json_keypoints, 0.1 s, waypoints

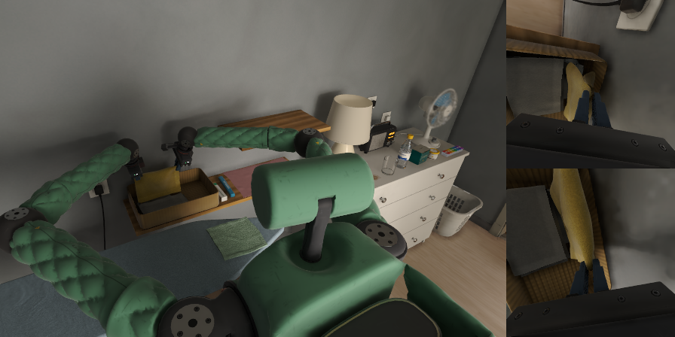R 1015 -28 167, 42 16 -89, 91 0 42, 10. L 1016 155 167, 42 -16 -89, 90 0 43, 8. Base. Camera -256 344 975, 72 -45 -53, -50 -86 4
{"right": {"points": [964.9, -47.1, 274.0, 1001.6, -28.5, 160.3, 1028.6, -28.4, 172.9]}, "left": {"points": [965.0, 173.7, 273.8, 1028.3, 155.1, 172.6, 1003.2, 155.0, 160.8]}, "base": [0.0, 0.0, 0.000]}

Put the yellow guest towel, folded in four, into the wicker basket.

{"right": {"points": [963.9, -47.1, 271.7, 1000.0, -28.9, 158.0, 1023.8, -28.7, 168.5]}, "left": {"points": [964.8, 173.9, 272.6, 1023.7, 155.0, 169.0, 1000.1, 155.1, 158.8]}, "base": [0.0, 0.7, 0.000]}
